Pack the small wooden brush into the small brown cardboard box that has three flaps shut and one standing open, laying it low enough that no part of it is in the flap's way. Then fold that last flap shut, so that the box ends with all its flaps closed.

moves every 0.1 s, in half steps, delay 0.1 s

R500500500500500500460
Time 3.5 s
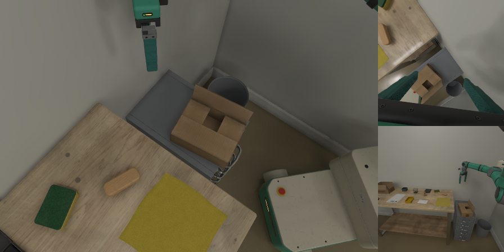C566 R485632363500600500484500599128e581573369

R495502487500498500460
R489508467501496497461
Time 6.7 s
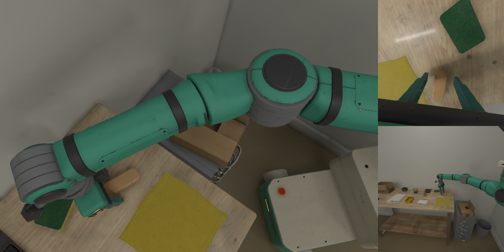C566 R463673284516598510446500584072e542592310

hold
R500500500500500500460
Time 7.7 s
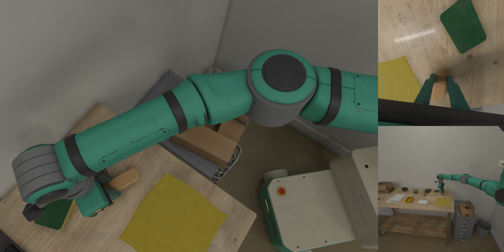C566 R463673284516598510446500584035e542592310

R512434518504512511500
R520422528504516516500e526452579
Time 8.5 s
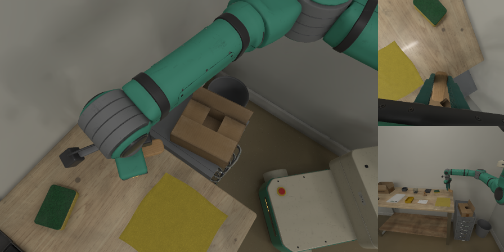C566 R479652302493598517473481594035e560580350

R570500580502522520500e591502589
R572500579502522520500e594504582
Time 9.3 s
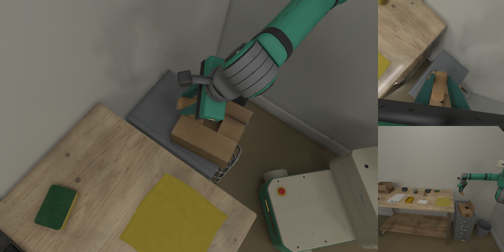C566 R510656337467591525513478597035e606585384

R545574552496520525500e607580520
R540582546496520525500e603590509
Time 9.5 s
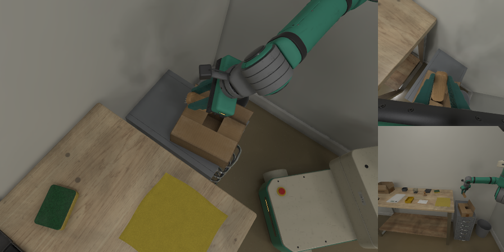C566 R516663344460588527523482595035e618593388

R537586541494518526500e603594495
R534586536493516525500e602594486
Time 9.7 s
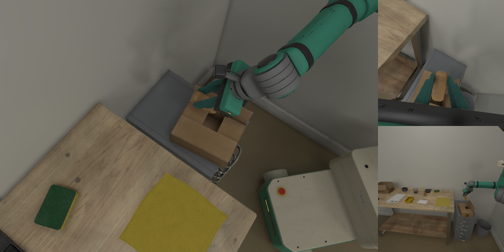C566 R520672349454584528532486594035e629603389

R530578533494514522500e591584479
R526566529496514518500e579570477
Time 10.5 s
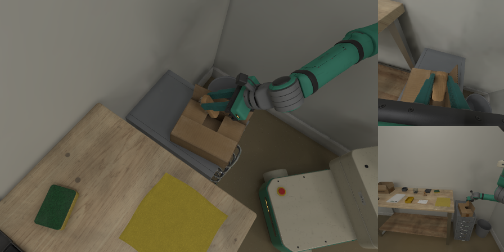C566 R529693358441575531547499589035e654626383

R502502499
R504518495499500503500
R508534493
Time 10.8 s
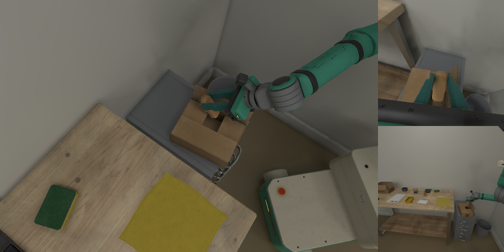C566 R529693358442575531547499589035e654626383

R511544491502500503500
R512548489502500503500
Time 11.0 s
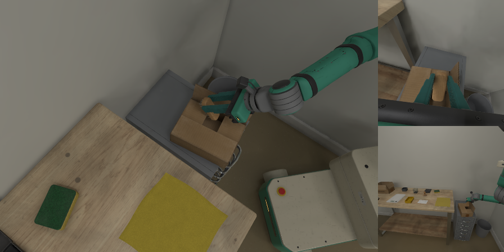C566 R530697358441574531547500588035e656629381

R517548490e518526483
R520546491
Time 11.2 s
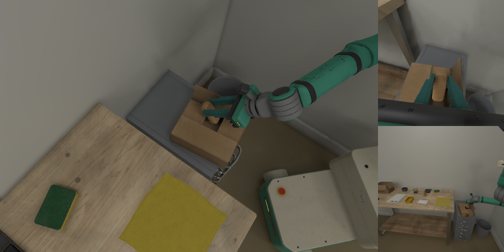C566 R531703357440573532547500588035e658633379

R519538489
R519530489498500497500
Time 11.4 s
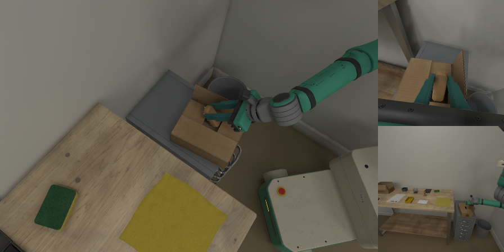C566 R533708356439573532547500588035e660636377

R519528489496500493500
R517530490493500488500
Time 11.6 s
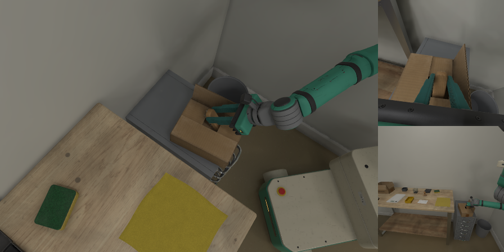C566 R535711354440574531547500588035e662637376

R514528492492500482500
R510522497488500475500
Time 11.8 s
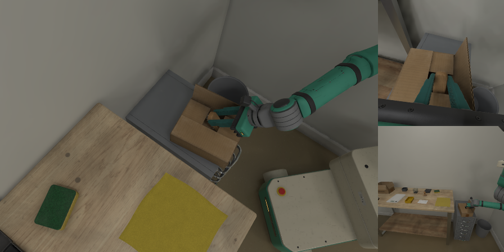C566 R537715353443577530547500588035e661637376

R506516499486500471500
R502510499486500471500e439454527
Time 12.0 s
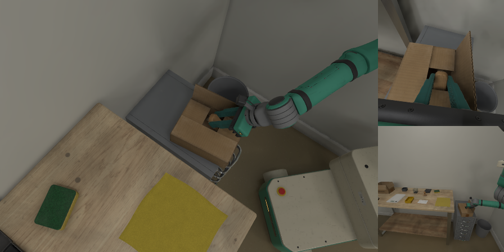C566 R539717353450583526547500588035e657634378

R497508499485500474500e438456524
R497508502487500473500
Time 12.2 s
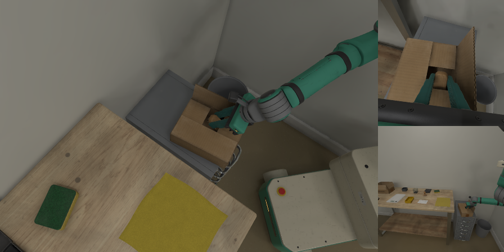C566 R539719353460589522547499588035e650630381

R497508502486500471500
R498508501486500471500
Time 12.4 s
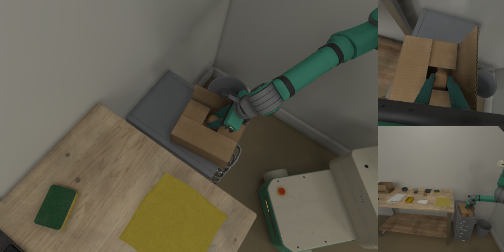C566 R538720353469593517547499588035e643625383

R499510503489500472500
R500512500491500471500
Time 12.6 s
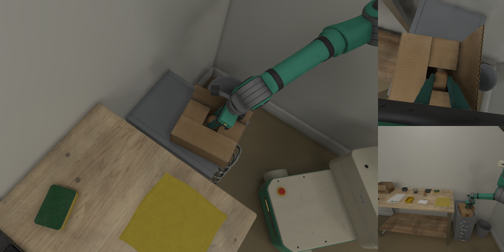C566 R538721353480597512547499588035e636622384

R501514502491500471500
R502518503491502471500
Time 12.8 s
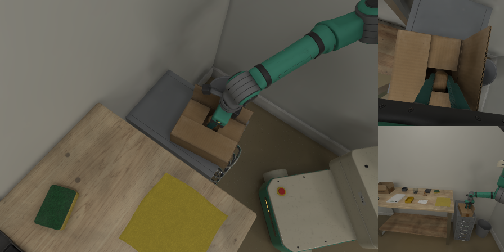C566 R538722353490599508546497589035e629621383

R502522503494502473500
R502522503496500477500
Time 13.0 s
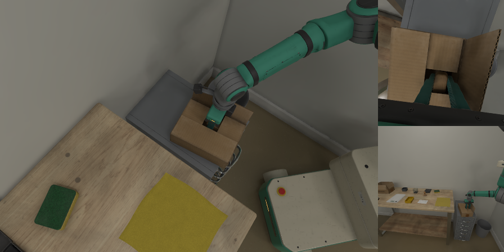C566 R538724354502600505546495588035e623620382

R501512502499500487500
hold
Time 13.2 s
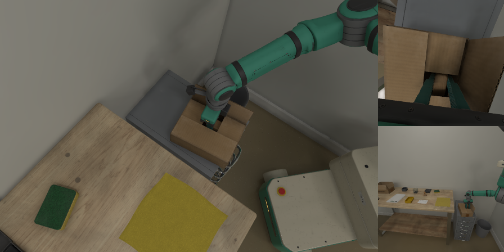C566 R539727354511599503546492589035e617621380

R500500500
hold
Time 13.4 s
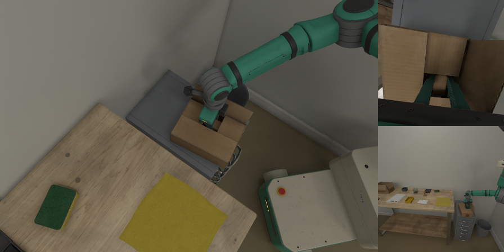C566 R539727354513599503546491588035e615621380

R500500500500500500510
R500500500500500500506
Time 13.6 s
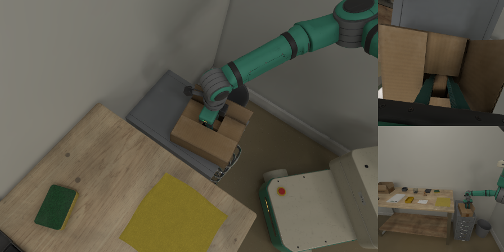C566 R539727354512599503546491588035e615621380

Re498494501
hold
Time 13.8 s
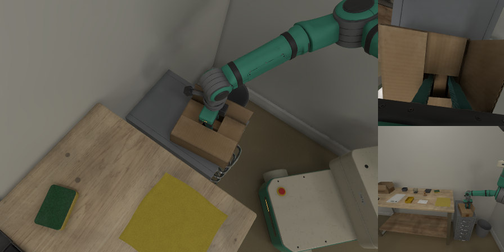C566 R539727354512599503546491588041e615621380

R500496500
R499482498499500503500
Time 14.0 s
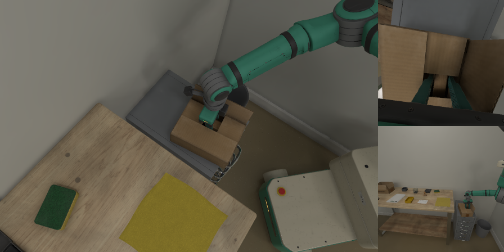C566 R539727354513599503546491589041e615620380

R497464499498500505500
R496448500498500505500
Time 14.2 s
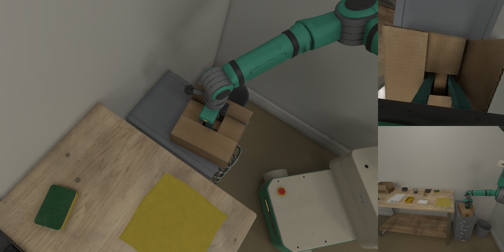C566 R539724354511599503546492589041e616620380

R497434499497500506460e520464519
R499420498498500508500e526456522
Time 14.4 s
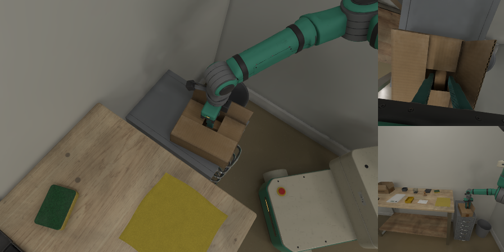C566 R538718354509600502546494589041e618617382

R501410502498500508500e531454522
R504408507498500508500e535454522
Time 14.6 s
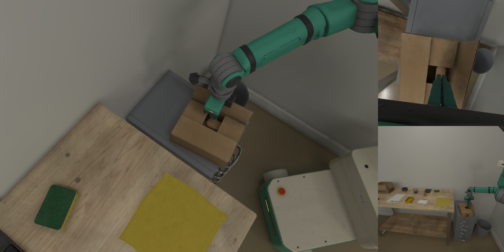C566 R538709354505600502546496589000e621612385

R511414515497500506500e540456519
R523440537497500504500e550466516
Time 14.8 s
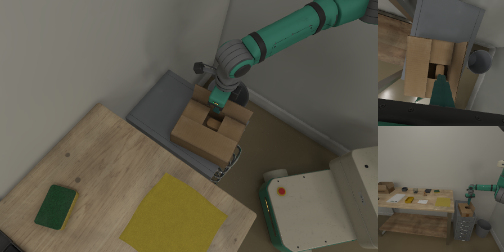C566 R539698355502600501546498589000e625607387

R532468558499500503500e558476513
R535494563498500501500e553490509
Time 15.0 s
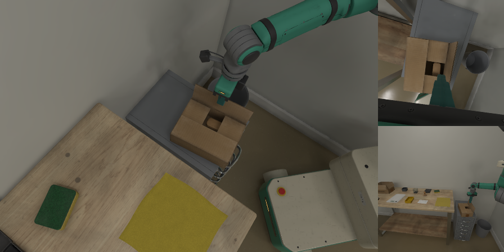C566 R542693360500600501546499589000e630603389

R531512556e541500504
R519534533e522514499
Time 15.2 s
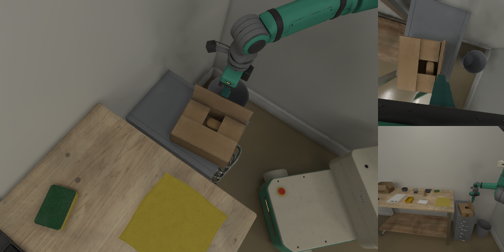C566 R546693367500600500546500589000e636602390

R505548509
R493540488
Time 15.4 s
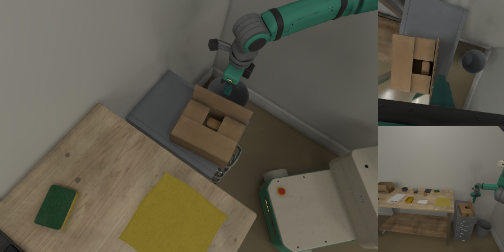C566 R547697369500600500546500589000e639603390

R484524472
R477514458
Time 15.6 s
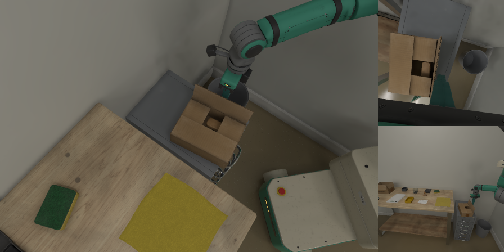C566 R546701367500600500546500589000e638606389

R473514448
R473524448
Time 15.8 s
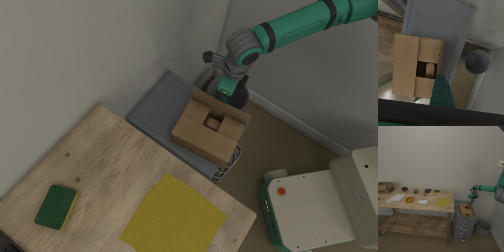C566 R543703362500600500546500589000e635608388

R476534454e461522488
R481546462e467526486
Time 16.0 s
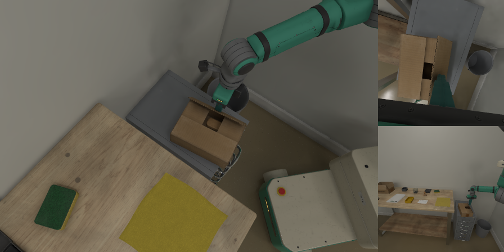C566 R540706357500600500546500589000e631611387

R484550472e478532485
R491542484e487526489
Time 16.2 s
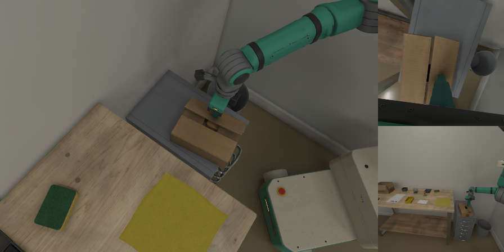C566 R538711353500600500546500589000e627613386

R496530493
R499514498
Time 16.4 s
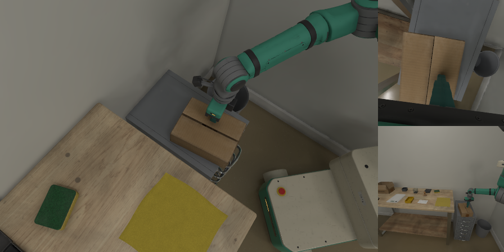C566 R538716352500600500546500589000e625616384

R499504498
hold
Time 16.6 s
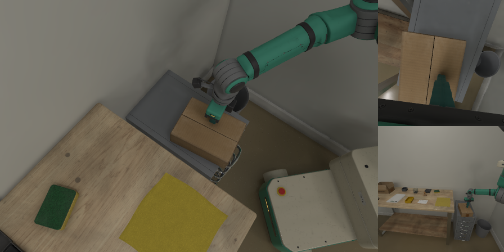C566 R538717352500600500546500589000e625618384

hold
R500484500500500500540
R500466500500500500540
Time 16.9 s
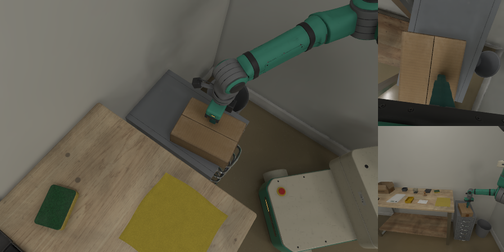C566 R538716351500600500546500589000e625618384

R500446500500500500540
R500430500500500500540e503460514
